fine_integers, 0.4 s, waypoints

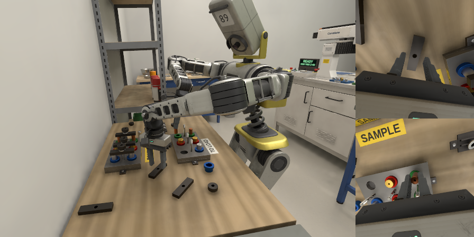R 372 -60 91, 24 0 -97, -1 -100 0, 17. L 483 178 35, 0 0 -100, 80 -61 0, 43. Base. Camera 494 814 440, -14 -93 -33, -99 17 -4
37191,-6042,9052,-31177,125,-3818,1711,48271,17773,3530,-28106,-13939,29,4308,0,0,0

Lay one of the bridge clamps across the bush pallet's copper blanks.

36317,-5690,8572,-31181,128,-3769,0,48238,17761,3525,-28193,-13912,35,4308,-43,-11,3
